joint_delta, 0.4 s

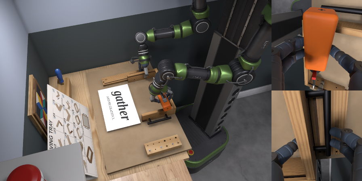R joints 28 -19 103 39 -92 77, 323 -272 901, 0 -1 -100, -29 -96 1, 44, tips 0 -31 145, 12 31 146, -12 31 146. L joints -29 -1 104 0 -82 -166, 395 20 999, -35 2 -94, 90 -29 -34, 35, tips 0 28 145, 12 -25 145, -12 -25 145. Torso joints 827. Base. Camera 893 571 1951, -33 -55 -77, -84 54 -3

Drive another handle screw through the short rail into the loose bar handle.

R503500499502498497485t500529489i500476493m500475493 L500500501500499500485t500462482i500527490m500530487 B500500500
